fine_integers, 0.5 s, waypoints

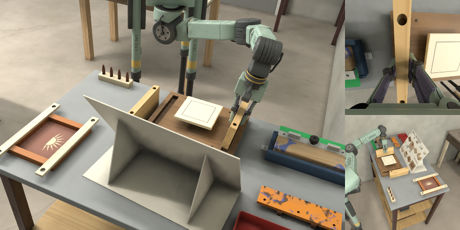R 777 184 96, -3 -14 -99, -48 -87 13, 21. Base. Camera 1633 -150 792, -78 11 -62, 9 99 6
77724,18394,9649,29058,-7463,141,2139,0,0,0

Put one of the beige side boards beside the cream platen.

77724,18394,9249,29064,-7460,139,49,-62,7,1
